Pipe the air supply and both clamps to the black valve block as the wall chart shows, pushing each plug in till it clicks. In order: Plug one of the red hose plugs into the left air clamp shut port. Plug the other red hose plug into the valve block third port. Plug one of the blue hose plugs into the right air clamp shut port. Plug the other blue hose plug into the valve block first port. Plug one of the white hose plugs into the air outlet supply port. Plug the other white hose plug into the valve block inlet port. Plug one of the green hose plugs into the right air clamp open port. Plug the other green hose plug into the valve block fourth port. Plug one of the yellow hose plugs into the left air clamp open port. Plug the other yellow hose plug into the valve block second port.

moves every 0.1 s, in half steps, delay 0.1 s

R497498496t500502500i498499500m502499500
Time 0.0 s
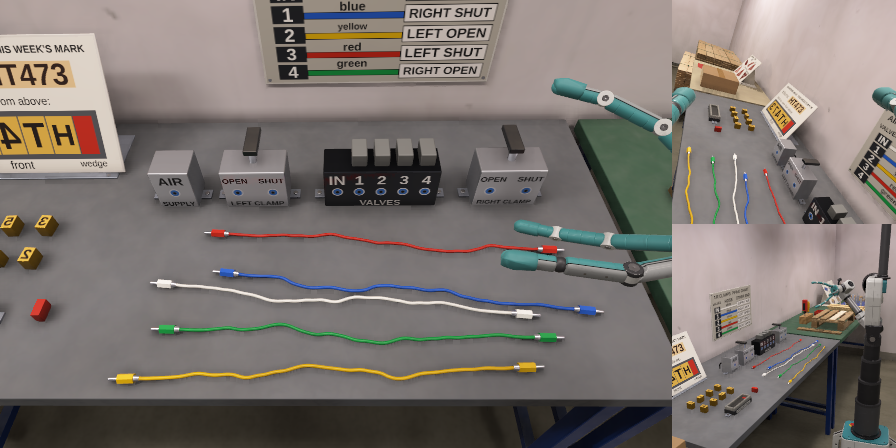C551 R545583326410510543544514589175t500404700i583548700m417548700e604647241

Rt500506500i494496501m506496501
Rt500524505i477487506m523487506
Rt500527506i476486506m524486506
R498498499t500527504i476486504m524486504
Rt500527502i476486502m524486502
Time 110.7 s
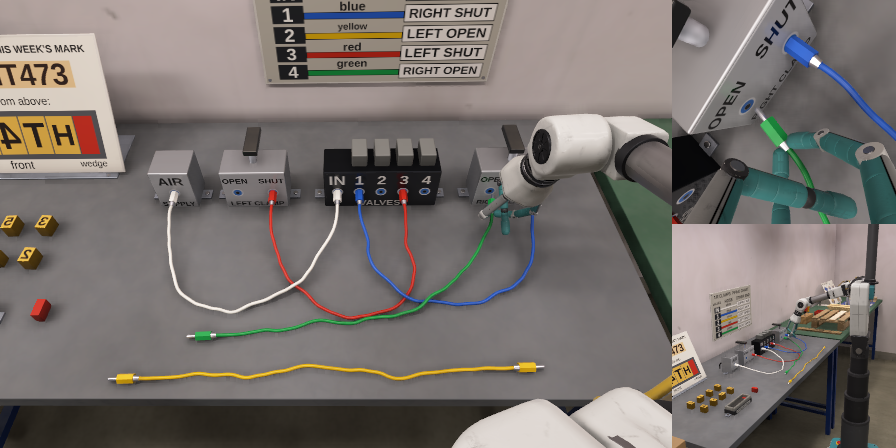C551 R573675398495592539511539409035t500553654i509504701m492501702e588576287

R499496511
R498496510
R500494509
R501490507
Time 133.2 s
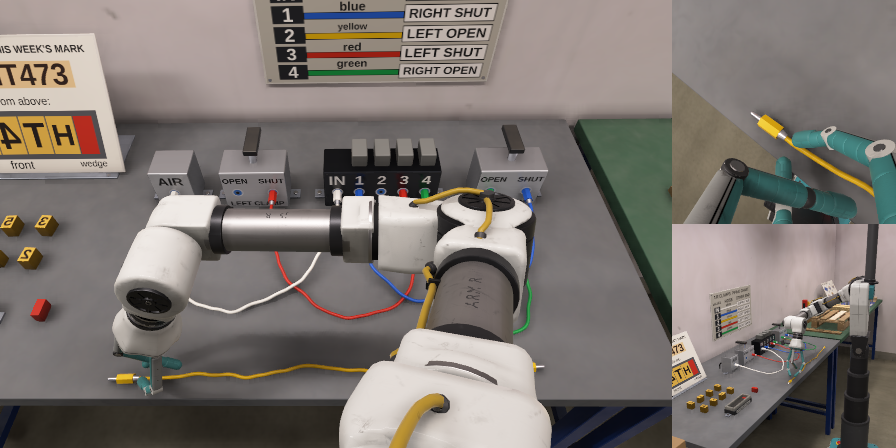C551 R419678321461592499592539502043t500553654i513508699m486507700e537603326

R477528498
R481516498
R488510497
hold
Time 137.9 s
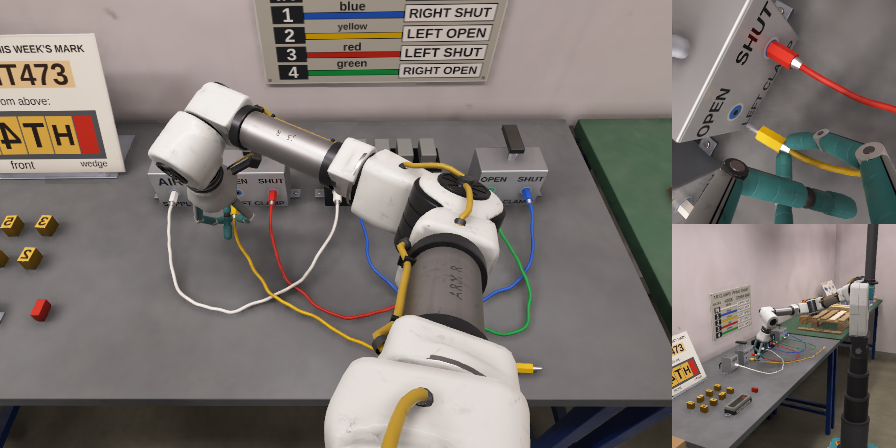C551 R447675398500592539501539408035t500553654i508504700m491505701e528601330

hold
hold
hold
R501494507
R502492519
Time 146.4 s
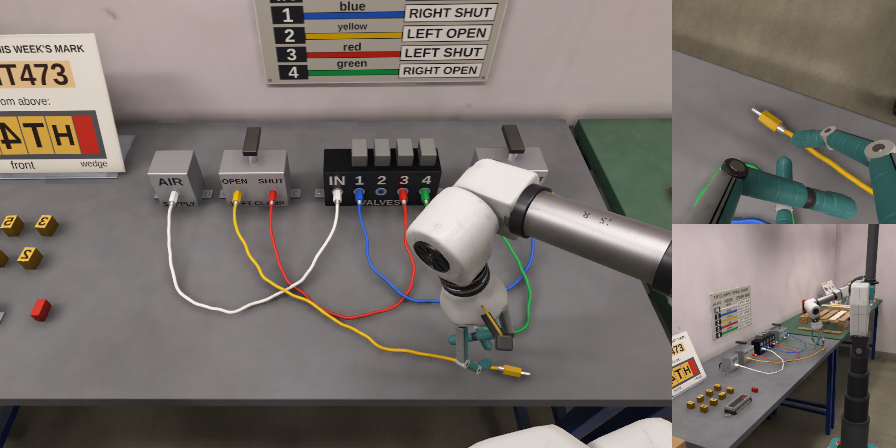C551 R557673325537592491410538521043t500553654i513508700m487508700e593575276

R519538493
R524550491
R527550490
R523540493
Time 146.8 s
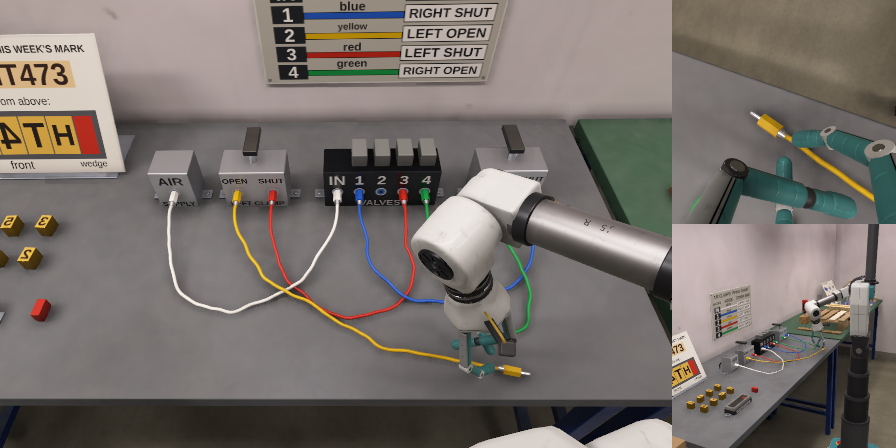C551 R559678324537592491410538521043t500553654i513508700m487508700e593575276

R519528493
R513516495
R509508495
hold
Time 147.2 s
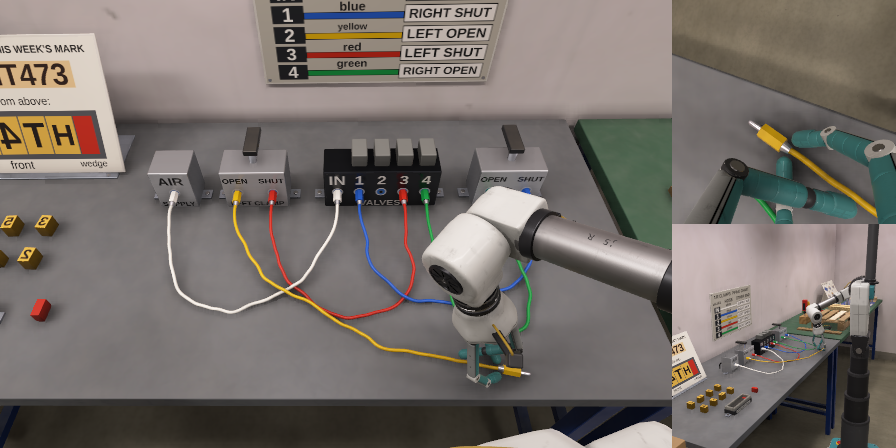C551 R563683324537592491410538521043t500553654i513507700m487508700e593576275

Ri501501500m499500500
Ri501502500m498501500
Ri502503500m497501501
Ri503503501m496502502
Ri504503502
Ri485492497m515491497
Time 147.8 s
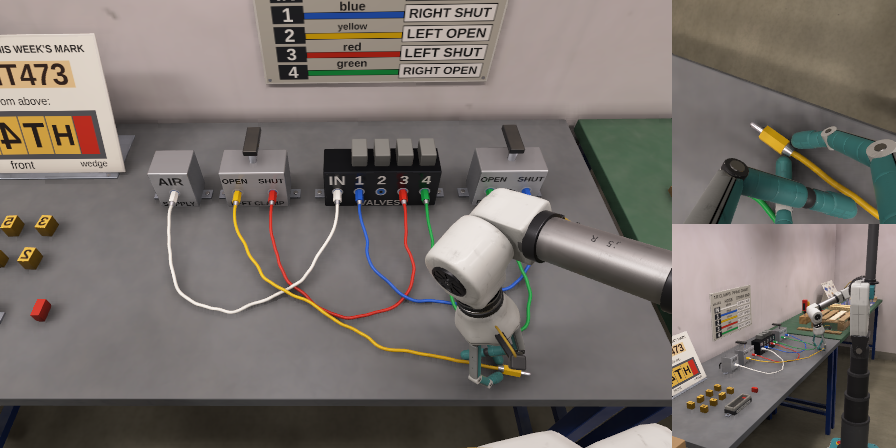C551 R563683323537593492410538521042t500553654i513508699m487507699e593575274

hold
hold
Ri489499497m511499497
Rm511501497
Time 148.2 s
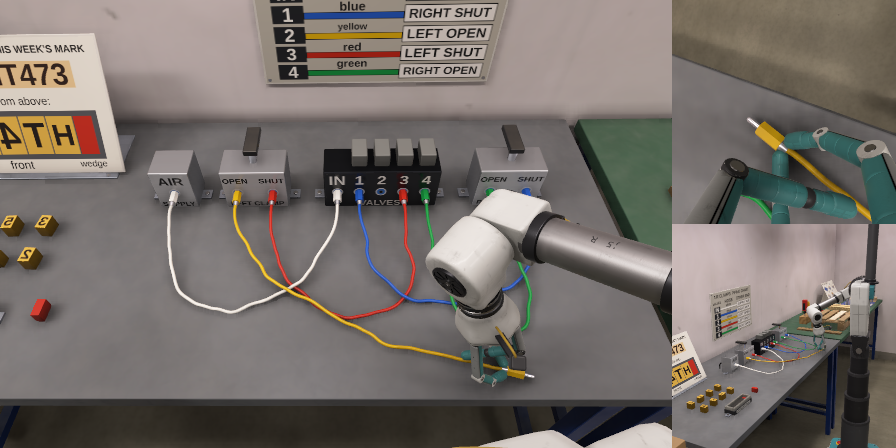C551 R564684323537592491410538521034t500553654i508502699m491501699e593575274

hold
hold
Rm511500497
Ri489499497
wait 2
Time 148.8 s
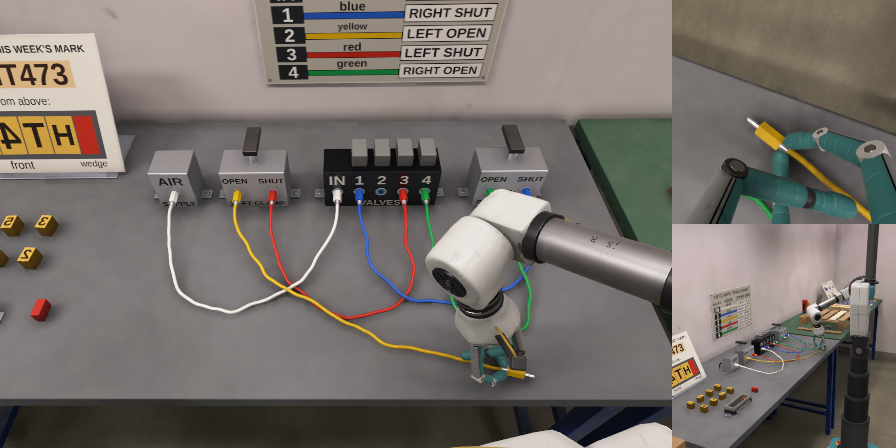C551 R564684323537592491410538521034t500553654i508502699m491501699e593575275

R498478499500496500500
R496456500500492500500
R490438511501480498500
R481430522501466498500
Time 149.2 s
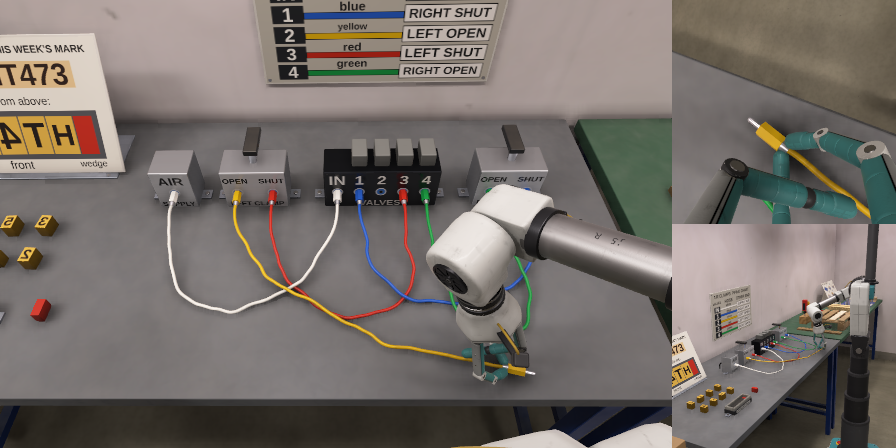C551 R563682323537592492409538519034t500553654i508503699m491502700e594574274

R471434535500456500500
R464444543498452499500
R457454555500452500500
R452466561500452500500
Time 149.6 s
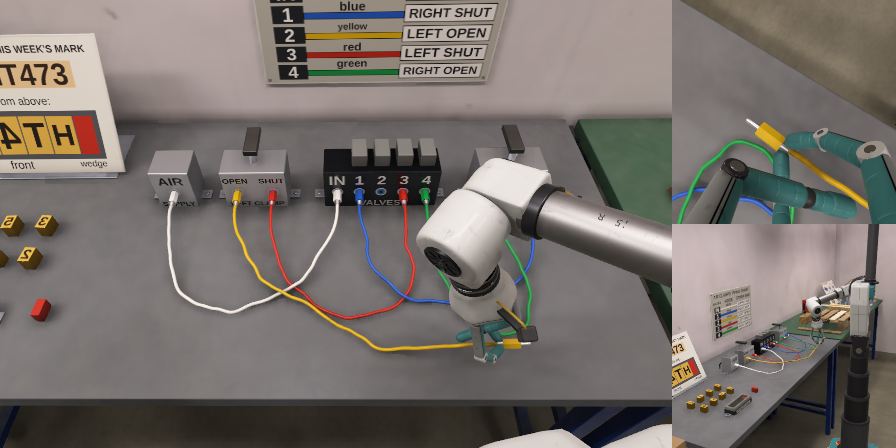C551 R559671330538592501408538497034t500553654i508503699m491502700e594572274

R444478569500452500500
R439486575501450498500
R436492580501450498500
R432496585501450498500e474528552
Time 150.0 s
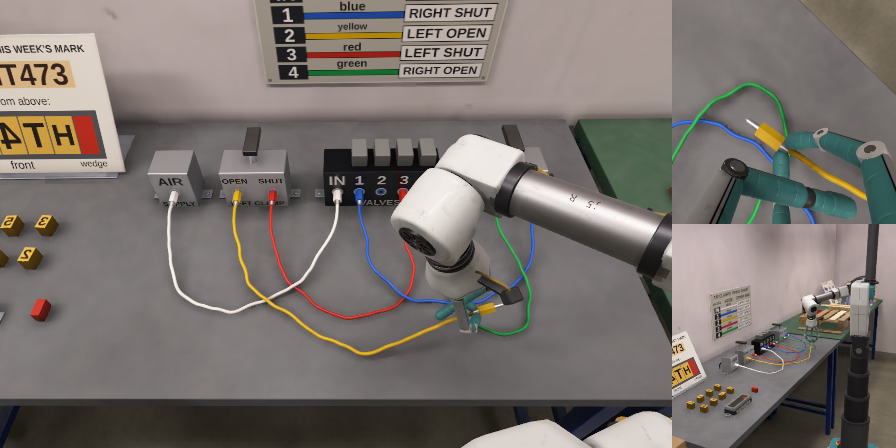C551 R551667342537592511412538472034t500553654i508503699m491502700e591576279

R430498589502452501500
R427496590502452501500
R429496590502452501500
R431496591502450501500
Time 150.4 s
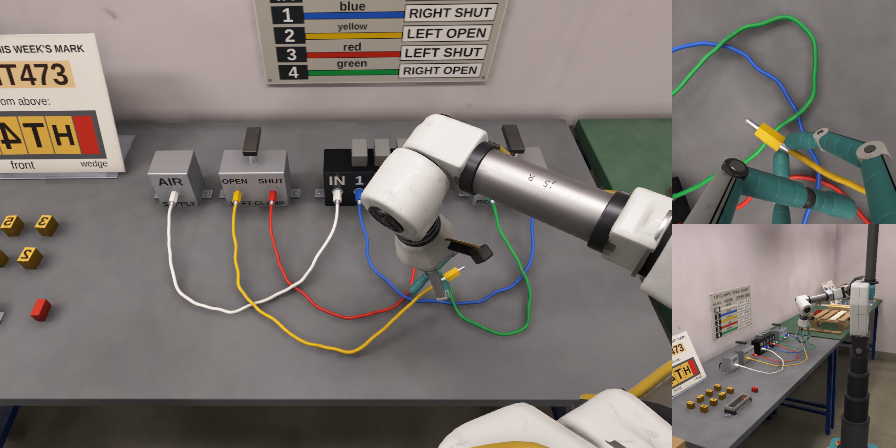C551 R541667355533592519421538452034t500553654i509503699m491502700e586581289

R434496590502450501500
R437498588503450499500
R442498586503450499500
R449500580503450499500
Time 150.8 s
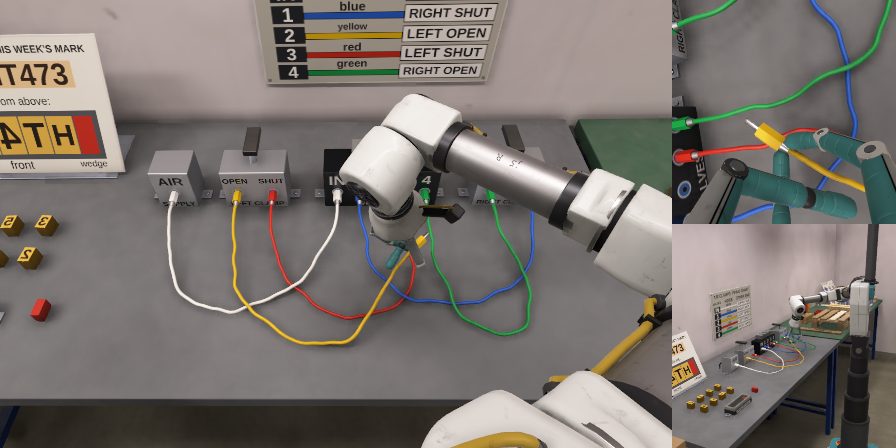C551 R529667373525592529439538430034t500553654i509503699m491502700e580585297

R458506575500450500500
R463512569502452501500
R471518562502452501500
R478522556502452501500
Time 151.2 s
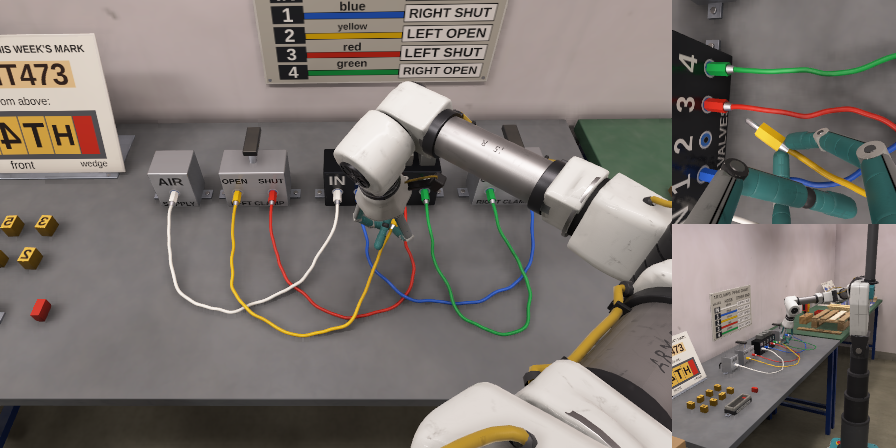C551 R523669384518592534458538418034t500553654i509503699m491502700e576587302

R486524549502450501500
R491524542502452501500
R495520531502456501500
R497514521502464501500
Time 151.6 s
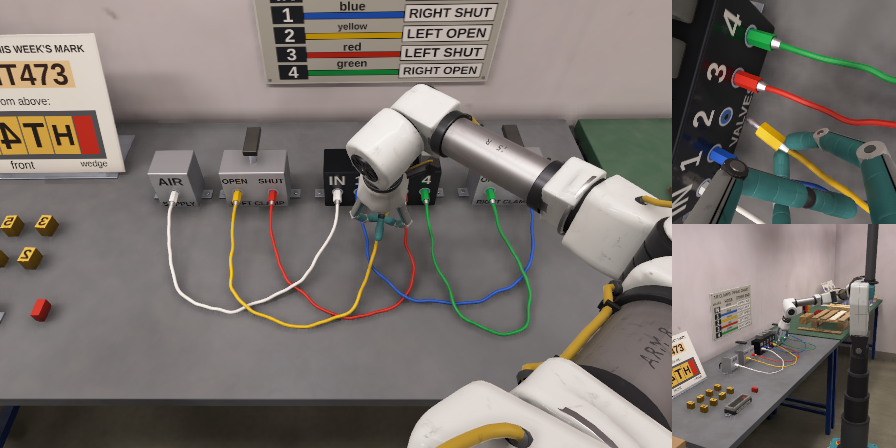C551 R519673394507592538484538409034t500553654i509503699m491502700e575589303

R498506514500472500500
R499502511500482500500
hold
R497498501502494501500
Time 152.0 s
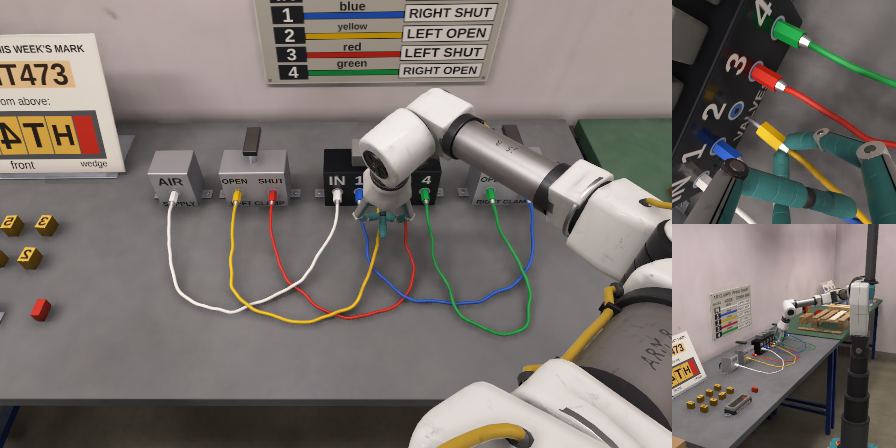C551 R519675397501592538497538408034t500553654i508503699m491502700e575589303

hold
hold
hold
R498496508
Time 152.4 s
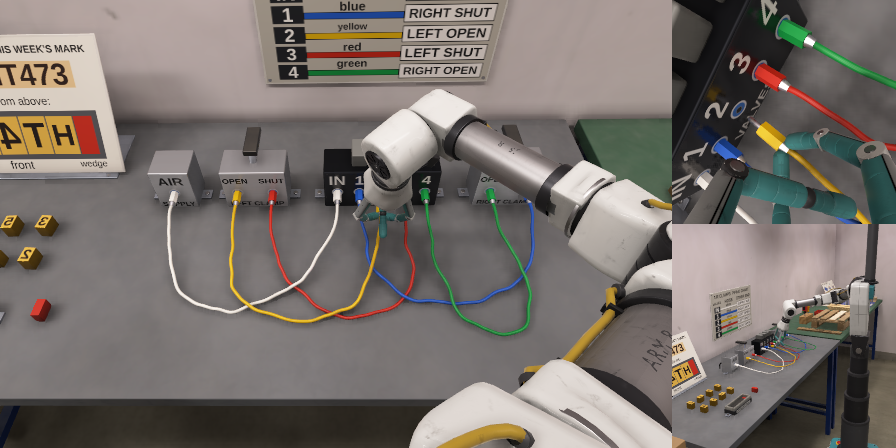C551 R518675397500592539499539408034t500553654i508503699m491502700e575589303

R499496517
R499496522
R498496519
R500496515e492496512
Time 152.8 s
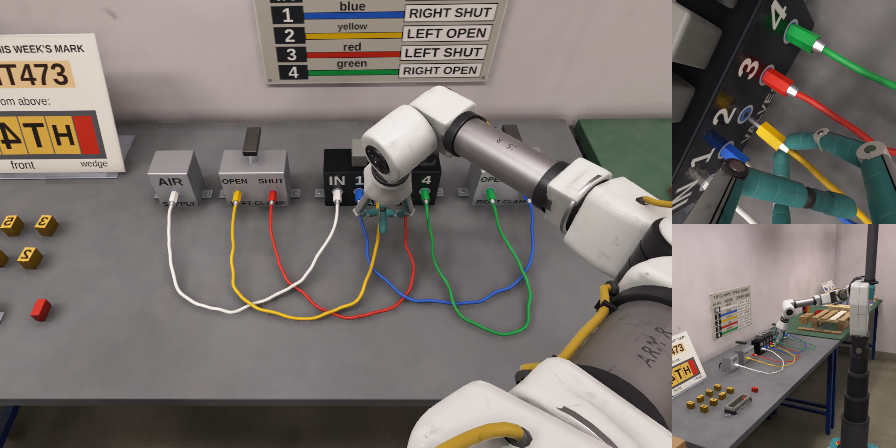C551 R519675399500592539499539408034t500553654i508503699m491502700e574589304

R499496511
R500496509
R502494510
R502492510
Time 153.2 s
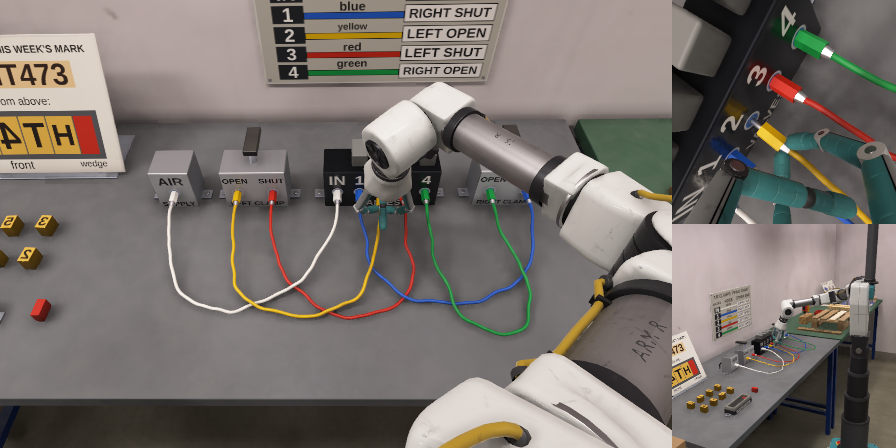C551 R519675402500592539499539408035t500553654i508504700m491503700e573589305

R504492511
R501490516
R501490522
R497488530
